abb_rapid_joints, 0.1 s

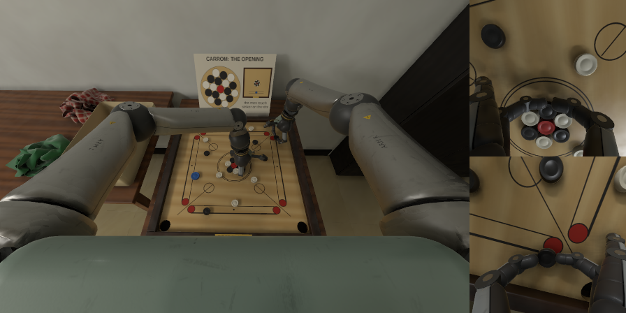R joints 82 13 -121 33 -62 30 99, 678 -226 7, -4 14 -99, 94 34 1, 24, tips 0 -23 129, 23 93 137, 0 19 129, -23 96 135. L joints 76 8 -101 83 -67 -10 147, 492 -49 7, 1 -14 -99, -96 27 -5, 5, tips 0 14 127, 23 -93 137, 0 -9 127, -23 -98 133. Torso joints 715. Base. Head 0 57. Camera 126 -1 678, 54 0 -84, 0 -100 0
T_ROB_R: MoveAbsJ [82.0,12.6,-121.0,33.2,-61.9,29.9,99.2], vmax, fine, tool0;
T_ROB_R: g_MoveTo 24.4;
T_ROB_R: Set_thumb [0.0,-23.0,128.6];
T_ROB_R: Set_index [23.0,93.1,136.9];
T_ROB_R: Set_middle [0.0,19.1,129.1];
T_ROB_R: Set_ring [-23.0,95.9,134.8];
T_ROB_L: MoveAbsJ [76.4,8.2,-101.2,82.6,-67.2,-10.3,146.7], vmax, fine, tool0;
T_ROB_L: g_MoveTo 5.4;
T_ROB_L: Set_thumb [0.0,14.5,127.3];
T_ROB_L: Set_index [23.0,-93.2,137.0];
T_ROB_L: Set_middle [0.0,-8.6,127.5];
T_ROB_L: Set_ring [-23.0,-97.7,133.1];
Set_torso [714.6];
Set_base [0.0,0.0,0.0];
Set_head [0.0,57.0];

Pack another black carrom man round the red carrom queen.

T_ROB_R: MoveAbsJ [84.5,15.4,-118.2,39.4,-64.2,26.8,100.5], vmax, fine, tool0;
T_ROB_R: g_MoveTo 9.2;
T_ROB_R: Set_thumb [0.0,-17.0,126.6];
T_ROB_R: Set_index [23.0,87.1,140.9];
T_ROB_R: Set_middle [0.0,13.1,128.1];
T_ROB_R: Set_ring [-23.0,88.9,139.8];
T_ROB_L: MoveAbsJ [78.8,8.7,-101.1,85.8,-68.5,-9.0,148.1], vmax, fine, tool0;
T_ROB_L: g_MoveTo 8.6;
T_ROB_L: Set_thumb [0.0,16.5,127.3];
T_ROB_L: Set_index [23.0,-96.2,134.0];
T_ROB_L: Set_middle [0.0,-12.6,128.5];
T_ROB_L: Set_ring [-23.0,-96.7,134.1];
Set_base [0.0,0.1,0.0];
